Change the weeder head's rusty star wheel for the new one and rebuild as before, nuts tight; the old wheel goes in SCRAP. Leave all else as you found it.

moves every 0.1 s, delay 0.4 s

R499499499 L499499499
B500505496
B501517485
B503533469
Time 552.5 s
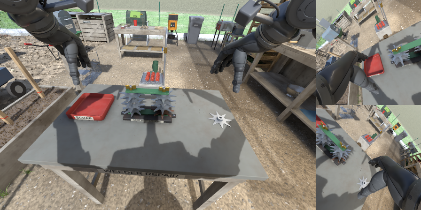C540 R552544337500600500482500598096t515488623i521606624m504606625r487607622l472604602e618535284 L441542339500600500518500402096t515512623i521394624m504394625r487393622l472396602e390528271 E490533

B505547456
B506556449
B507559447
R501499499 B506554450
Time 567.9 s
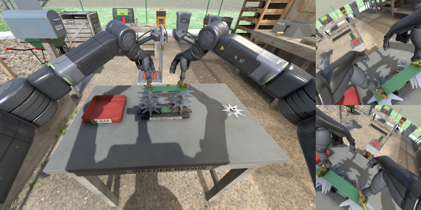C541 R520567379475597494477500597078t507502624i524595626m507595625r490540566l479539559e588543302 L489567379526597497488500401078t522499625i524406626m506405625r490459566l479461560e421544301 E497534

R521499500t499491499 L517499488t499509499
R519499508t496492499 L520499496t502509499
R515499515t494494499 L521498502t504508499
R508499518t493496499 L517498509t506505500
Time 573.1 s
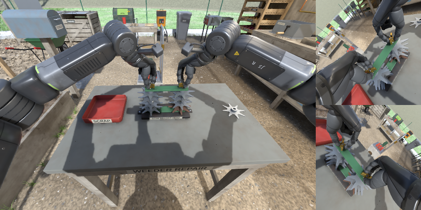C541 R527568365496600497456501590010t515532625i524556626m506558626r490540564l479539557e598541296 L490568363505600498458500409010t515467624i525443626m506442625r490459563l479461557e416544299 E497534

R500496498r500501497l500501498 L499495498r500499497l500499498
R500491498 L499490498
R500485498 L499484498m500508497r499499498l500499498
R500480498r500501499l500501499 L499480498t501489496i498508497m500507497r499499498e504488500
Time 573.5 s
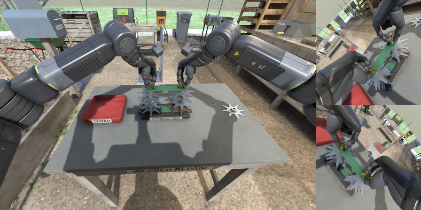C541 R527568365496600497456501590009t515533624i524556626m507558626r490540560l479540554e598541296 L490568363505600498458500409009t515466624i525443626m506442625r491460560l479460555e415544299 E497534

R510479499501503500500e501489497 L495480488500497500500t501487496e496487497
R525481500501507500500 L490482473500492500500t501488496r500499499l500499499e485488492
R541487501500511500500t500510497i499495498m499494497r499501499l500500499 L484488459500487500500t501490498i498505499m500505498r500499499
R550496501500513500500 L481496450500484500500t502488497i498506498m500506497
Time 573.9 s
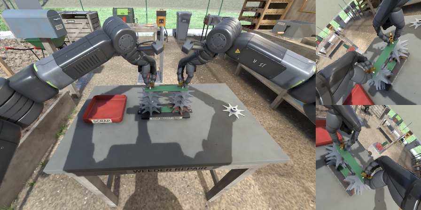C541 R527566365496600497457501590009t515533624i524556626m507558626r490541557l479541552e598540296 L490566363505600498458500409009t515466624i525443626m506442625r490459557l479459552e416543299 E497534

R553506502500514500500 L479504446500482500500t502486496m500507497
R552513502500514500500t501511497r500501499 L479508446500482500500t502485495i498508497
R541525501500511500500 L482520455499485500500e479502488
R526539500500507499500 L487536467499489500500
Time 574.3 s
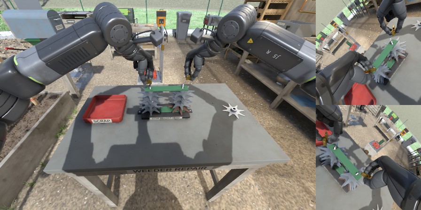C541 R535560365495600498464500593010t515532624i524555626m507558626r490542557l478542551e602537293 L487559354505600498467500406009t515467624i525443626m506442625r490458556l478458551e411538296 E497534

R512551500500503499500 L492550481499494501500
R503554500 L496555492t502488496i498507497
R500555499 L498558498t502490497i499506498m500506498
R499554498 L499558499e496530499
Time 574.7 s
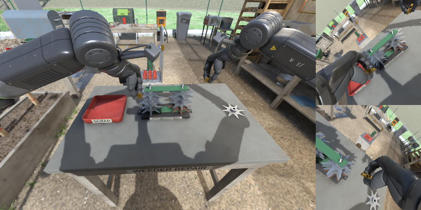C541 R555565367494600499482500598010t515532624i524555625m506558626r490543556l478542551e611541286 L479563335506600501489501401009t515467624i524443626m506442625r490457555l478458551e400538291 E497534

R499550498 L499554499m499505498e497527498
R499545498 L500548498t502488497m499506497e498525498
R500534499 L500538498t502489497m499505497e500521499
R500523499 L500526499
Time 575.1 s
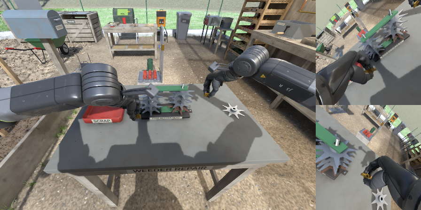C541 R559586367495600499484500599010t515532624i524555625m506558626r490543556l478542551e615550283 L477584330505600500495500400009t515467624i524443626m506443625r490457555l478458551e396548290 E497534

R500511499 L499513500t501489497m500505498
R499503499
hold
hold
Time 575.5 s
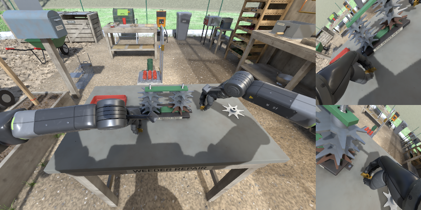C541 R559605367495600499484500599010t515532624i524555625m506558626r490543556l478542551e616556282 L478604330505600500494500400009t515467624i525443626m506443625r490457555l478458551e396558289 E497534

hold
hold
hold
hold
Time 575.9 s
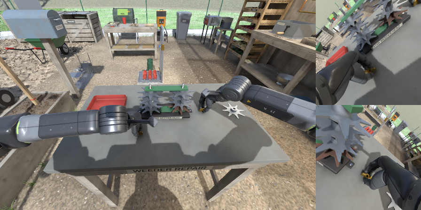C541 R559608367495600499484500599010t515532624i524555625m506558626r490543556l478542551e616558282 L478608330505600500494500400010t515467624i525443626m506442626r490457555l478458551e395560289 E497534

hold
Rt501508498i499496499m500496498 L500499499t501492498i499504498m500504498
Rt500502500i500499500m500499500 Lt500498500i500501500m500501500
Rt500499500i500501500m500501500 Lt500501500i500499500m500499500
Rt500499500i500501500m500501500 Lt500501500i500499500m500498500
Rt500499500i500502500m500502500 Lt500502500i500498500m500498500
Rt500498500i500503500m500503500 Lt500502500i500497500m500497500
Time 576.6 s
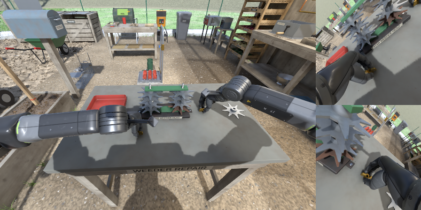C541 R559608367495600499484500599010t515532624i524556626m506558626r490543556l478542551e616558282 L478608330505600500494500400010t515468624i525443626m506442626r490457555l478458551e396560289 E497534

Rt500494500i500508500m500508500r500499502l500499501 Lt500505500i500492500m500493500r500501502l500501501
Rt501493500i500510500m500509500r500498504l500499503 Lt500506500i499491500m500492500r500501504l500502504
Rt501496500i499508500l501498506 Lt500503500r500502507l501502506
Rt501500500r500499506 Ll500501504
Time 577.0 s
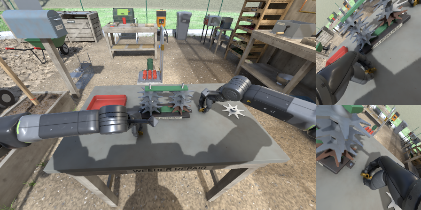C541 R559608367495600499484500599014t514530625i524557626m506560626r490543556l478542551e616558282 L478608330505600500494500400014t515470625i525441626m506440626r490457555l478458551e396560289 E497534

Rt500502500l501500502 Ll500500502
Rr500500504l500500502 Lr500500502l500500502
Rr500500502 Lr500500502
Rr500500502l500500502 Lr500500502
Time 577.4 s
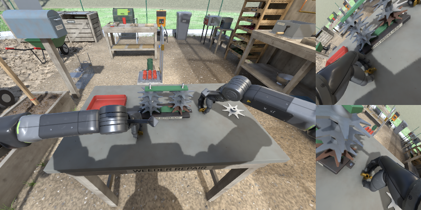C541 R559608367495600499484500599029t515524624i524567626m506568626r490541560l478540555e616558282 L478608330505600500494500400028t514475625i524432626m506432626r490459561l478460556e396560289 E497534

R500496499l500500502 L499496499t500502500i500498500m500498500r500500502l501500501
R500487499r500500501 L499486499t500508500i500493500m500492500
R499473499l501500501 L500473499t500509500i500492500m500491500
R499458499m500499500 L500459499l500501501
R499448499e498479502 L499449499e502472502
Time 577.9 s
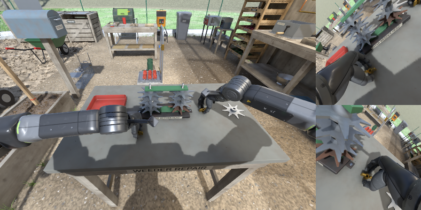C541 R559608367495600499484500599028t515525625i523568626m506569626r490541565l478539558e616558282 L478608330505600500494500400028t515475625i524432626m506432626r490460564l478460558e396560289 E497534

R500443499500500501500e498477502 L499443499e502468501
R502443497499500503500 L500442499e504468501
R507444494499501506500 L500442500e506470501
R512447491498501510500 L502444503e510471502
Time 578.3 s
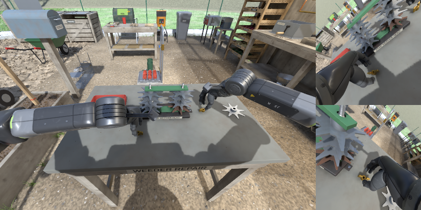C541 R559599366495600499484500599028t515525625i523568626m506569626r490541566l479539559e616555282 L478599330505600500494500400044t514483625i524424626m506423626r490460566l479460559e396556289 E497534

R518454487498501515500 L510448511500499500500e519473507
R520463486498501517500 L520457520500498501500e529475512
R518475487498501515500 L529474531500497501500
R513482491498500511500 L535487538500496502500
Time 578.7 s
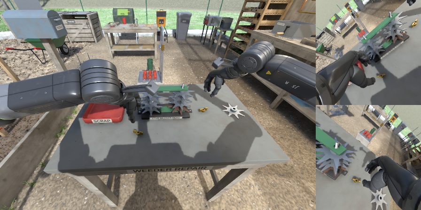C541 R560577366491600498485500599028t515525625i523568626m506568626r490541566l479540559e616546282 L478577330505600500494500400046t514484625i524423626m506422626r490460566l478461559e397544290 E497534

R506491495 L537496541500496502500
L537498542501496502500
R498498498500500500500 L537500541501496501500
L535504539501497501500
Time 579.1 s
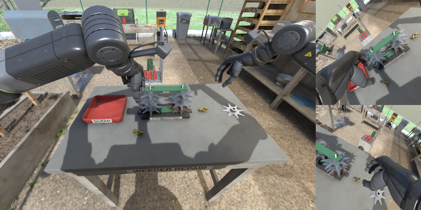C541 R566562361471596496486500599028t515525625i523568626m506568626r490541566l479539559e621545276 L485560338504600500497500400046t514484625i524423626m506422626r490460566l478461559e408534294 E497534

L529517531501497501500
L520531523t501494500i500505500m500504500e527512505
L509536511t501492500i500507500m500506500e511517505
L501530504i500507500m500506500e501516504
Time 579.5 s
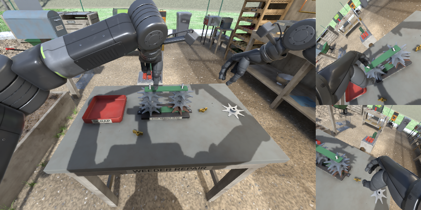C541 R567560360466594495486500599028t515525625i523568626m506568626r490541566l479540559e622545274 L499559354501600499502499400046t514484625i524423626m506422626r490460566l478461559e428532300 E497534

L498516499t500494500i500507500m500506500
R499498499 L498505499t500495500i500507500m500506500
Lt500495499i500507499m500506499
Lt500500499i500502499m500506499
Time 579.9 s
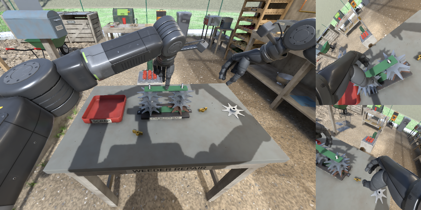C541 R567560360466594495486500599028t515525625i523568626m506568626r490541566l479540559e621545274 L508568364500600499505499400038t515479625i524427626m506426626r490460566l478461559e440535302 E497534

Lt500494499i499505499m500503499
Lt501486497i499508498m500505498r500500498l501499498
Lt502479494i498511497m500507497r500500497
Lt502478494i498512497m500508497l501500497
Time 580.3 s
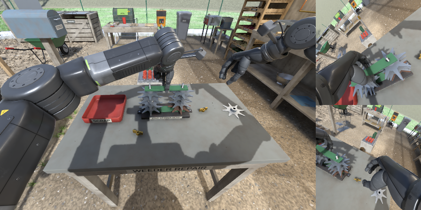C541 R567559360466594495486500599028t515525625i523568626m506568626r490541566l479540559e622545274 L508573364500600500505500400027t515475625i524433626m506433626r490460566l478461559e439538303 E497534

Lt501480494r500500497l500500498
Rt500498500i500503500m500499499 Lr500500497l500500498
Rt500490502i499513502m499490492 Lr500500497l500500498
Rt499477501i496526501m499478475 Lr500500497l501499498
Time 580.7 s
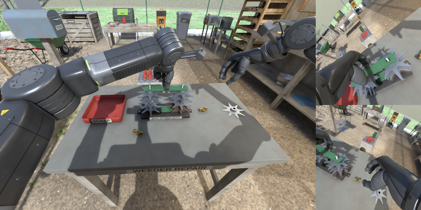C541 R567559360466594495486500599028t515525625i523568626m506568626r490541566l479540559e622545274 L508573364500600500505500400025t515474624i524434626m506434625r490460564l479460558e439538303 E497534

Rt500469499i496531498m500479461
Rt500473497i494523496m501488465 Lr500499497l500499498
Ri495512497m501496478
hold
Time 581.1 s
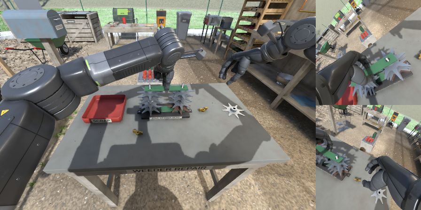C541 R567559360466594495486500599029t515524625i523570626m506567625r490541566l479540559e622545274 L508573364500600500505500400025t515474624i524434626m507434625r490460561l479460555e439538303 E497534

Rm500500494 Lt502480494r499499499l500499498
hold
Rt500505501i499494502 L499495499
Rt500511501i499489501 L499487499r500498499
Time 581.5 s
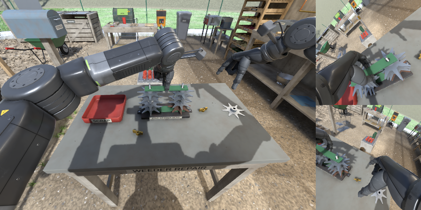C541 R567559360466594495486500599069t515490624i517605624m506543581r490541566l479540559e622545274 L508573364500600500505500400025t515474624i524434626m507434625r490459558l479459553e439538303 E497534

Rt500513501i500489501 L500476499
Rt500512500i500488500 L499467498
Rt500512500i500488500 L490465492
R499498498t500512500i500488500 L475472482
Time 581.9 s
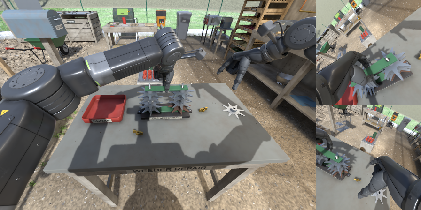C541 R567559360466594495486500599070t515489623i515604624m506543575r490541566l479540559e622545274 L508573364500600500505500400025t515474624i524434626m507434625r490458557l478458551e439537303 E497534

Rt500512500i500488500 L460483473e458492494
Rt500504500i500497500m500500499 L452494468e448498491
R498498499t501509499i501492499m500500497r500500498l500500498 L449500465e446502488
Rt500501500i500497500m501500500r500500501l500499500 L450502464e448504485
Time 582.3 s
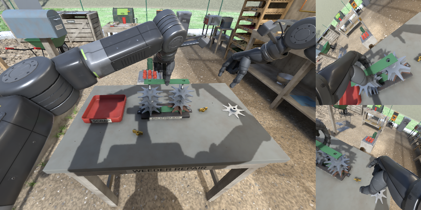C541 R567559359466594495486500599045t515506624i515588625m506543575r490541566l479540559e621545274 L507562363500600500505500400025t515474624i524434626m507434625r490457556l478458551e440533302 E497534

R500499499t500499500i500499500m500500501 L451502465
Rt500506499i500493499m500501500r500499500l501500500 L451502465
R494498500t500501500i500501500m500500501r500499500l500500501 L450502465
R484498500i500501500 L450503465
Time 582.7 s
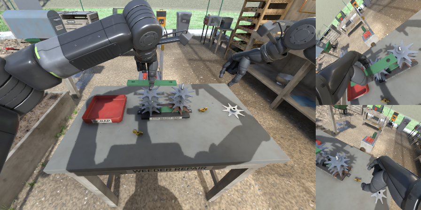C541 R567560360466594495486500599030t515516624i515578625m506543573r490541565l479540559e622545274 L491559352500600500505500400025t515474624i524434626m507434625r490457556l478458551e420532298 E497534

R471498502m500500501r500500501 L450504465
R460499504 L451508465e456510463
R452500505 L452514466e458512459
R450500505 L454520468e460517456
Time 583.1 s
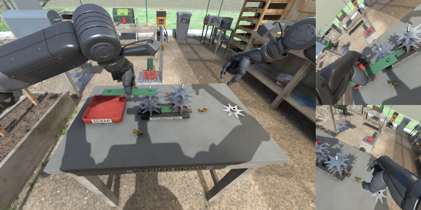C541 R567560360466594495486500599022t515521624i515572625m506544573r490540566l479539559e622545274 L472561339500600500505500400025t515474624i524434626m507434625r490457556l478458551e400535290 E497534

R449500505 L458529471e463522454
R450500506 L464537475e469522454
R454505505 L472544480500500501500e476521459
R461516504 L480550485e482521466
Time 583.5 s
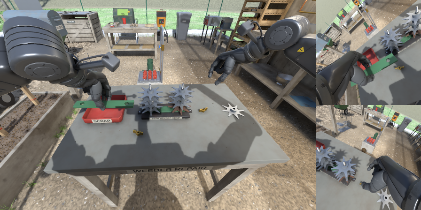C541 R553560362466594495486500599026t515518624i515575625m506544574r490540566l478539560e617544281 L453564325500600500505500400025t515474624i524434626m507434625r490457556l478458551e382539275 E497534

R474526502 L488548490e489518476
R489530501t500501500i500501500 L495539495
R499527500t500505500i500496500 L499524497
R502520499 L501509499
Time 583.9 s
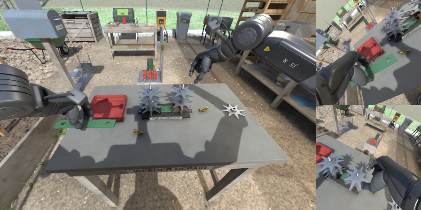C541 R534560364467594495486500599026t515518624i515575625m506544574r490540566l478539560e608542290 L438579316500600500505500400025t515474624i524434626m507434625r490457556l478458551e369548257 E497534

R501511498t500505500 L501500499
R501504498t500504500i500496500
Rt500504500i500496500
Rt500504500
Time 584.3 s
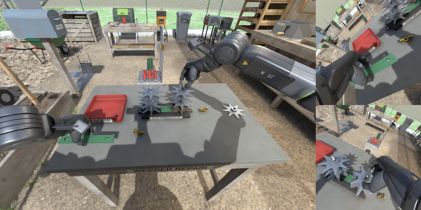C541 R527571365467594495486500599025t515520624i515575625m506544574r490540566l478539560e605545293 L435595313500600500505500400025t515474624i524434626m507434625r490457556l478458551e367554250 E497534

Rt500504500i500496500
Rt500501500i500501500
Rt500505499i500495499m500500499r500500499l500500499
Rt500511497i501489497m500500497r500500497l501500497
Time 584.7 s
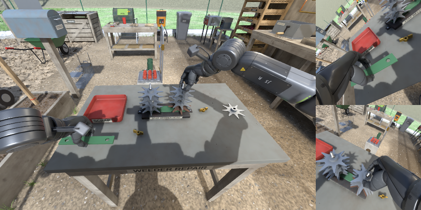C541 R527574365466594495486500599016t515525624i515570625m506544574r490540566l478539560e606547292 L435596313500600500505500400025t515474624i524434626m507434625r490457556l478458551e366554250 E497534

Rt501515496i502484496
Rt501515496i502485496m500500497r500500497l501501497
Rt501516495i502484495m500500497r500500497l501501497
Rt502517495m500500497r500500497
Ri502484495m500500497r500500497l500500498
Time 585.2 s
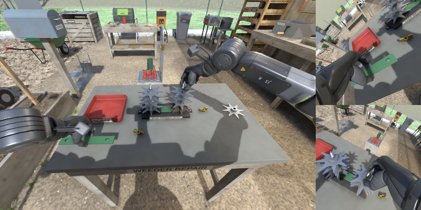C541 R527574365466594495486500599012t515528624i515567625m506544573r490540564l479539558e606547292 L435596313500600500505500400025t515474624i524434626m507434625r490457556l478458551e366554250 E497534

R502498499i502483495m500500497r500500497l500500498 L501498499
Rt501518495m500500497l500500498 L502498499t503480494i499512496m499509496
Ri503483495m500500497r500501498l500501498
Rm500500497
hold
